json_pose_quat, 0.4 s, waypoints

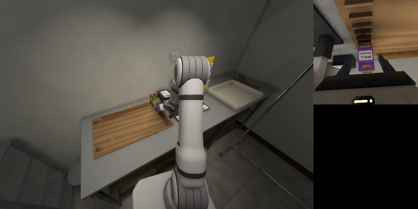R 647 -73 96, 69 15 -71, -21 98 0, 78. Base. Head -14 41. Camera 6 130 715, 73 -18 -66, -24 -97 0
{"arm": {"position": [0.647, -0.073, 0.096], "rotation": [0.378, -0.097, 0.920, 0.041], "gripper": 0.078}, "base": [0.000, 0.000, 0.000], "head": [-0.247, 0.721]}

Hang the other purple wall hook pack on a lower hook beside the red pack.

{"arm": {"position": [0.658, -0.071, 0.085], "rotation": [0.380, -0.097, 0.919, 0.042]}}
